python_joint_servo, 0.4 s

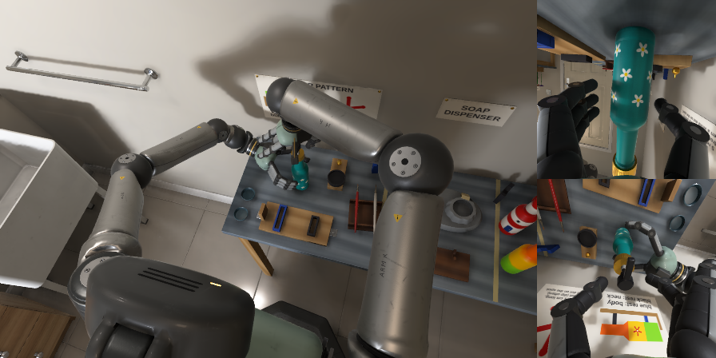R joints 115 -1 -112 79 -65 21 58, 588 79 244, 16 11 -98, -41 91 4, 54, tips 0 -37 145, 23 100 132, 0 35 146, -23 99 133. L joints 65 39 -88 66 -37 55 -57, 587 83 93, -10 -94 -31, 99 -11 0, 82, tips 0 51 145, 23 -49 147, 0 -49 147, -23 -48 147. Torso joints 743. Base. Camera 115 -157 1050, 38 30 -88, 37 -92 -15
right.servo_j([2.013, -0.010, -1.951, 1.371, -1.130, 0.367, 1.018])
right.gripper.move(0.054)
right.move_thumb(0.000, -0.037, 0.145)
right.move_index(0.023, 0.100, 0.132)
right.move_middle(0.000, 0.035, 0.146)
right.move_ring(-0.023, 0.099, 0.133)
left.servo_j([1.139, 0.683, -1.543, 1.155, -0.654, 0.959, -0.999])
left.gripper.move(0.082)
left.move_thumb(0.000, 0.051, 0.145)
left.move_index(0.023, -0.049, 0.147)
left.move_middle(0.000, -0.049, 0.147)
left.move_ring(-0.023, -0.048, 0.147)
torso.move(0.743)
base.move(0.000, 0.000, 0.000)

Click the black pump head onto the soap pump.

right.servo_j([2.100, 0.029, -1.919, 1.430, -1.165, 0.422, 1.037])
right.gripper.move(0.055)
right.move_thumb(0.000, -0.037, 0.144)
right.move_index(0.023, 0.102, 0.130)
right.move_middle(0.000, 0.036, 0.146)
right.move_ring(-0.023, 0.103, 0.129)
left.servo_j([1.232, 0.796, -1.571, 1.210, -0.723, 0.978, -1.002])
left.gripper.move(0.083)
left.move_ring(-0.023, -0.049, 0.147)
torso.move(0.744)
